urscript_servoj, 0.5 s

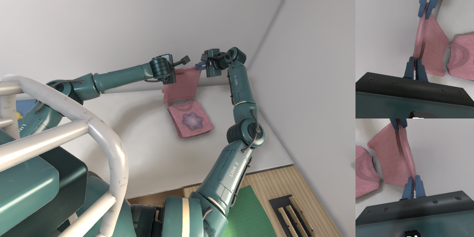R joints 95 35 -74 43 -70 65 -116, 721 -260 996, 55 54 -64, 61 26 75, 7. L joints 100 -11 -89 51 -126 63 -7, 666 -142 995, 80 -17 -58, -60 -28 -75, 6. Torso joints 252. Base. Camera 38 -171 1444, 62 -3 -78, 8 -99 10
servoj([1.6510, 0.6052, -1.2971, 0.7511, -1.2273, 1.1258, -2.0267]) # right
rq_move(240) # right
servoj([1.7528, -0.1938, -1.5496, 0.8876, -2.2054, 1.0930, -0.1191]) # left
rq_move(240) # left
set_torso([0.252])
set_base([0.000, 0.000, 0.0000])

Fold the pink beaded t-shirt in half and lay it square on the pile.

servoj([1.5982, 0.6928, -1.2923, 0.8884, -1.2273, 1.0792, -2.0077]) # right
rq_move(245) # right
servoj([1.7307, -0.1814, -1.5774, 0.9704, -2.2482, 1.1109, -0.0346]) # left
rq_move(244) # left
set_base([0.000, 0.000, -0.0001])
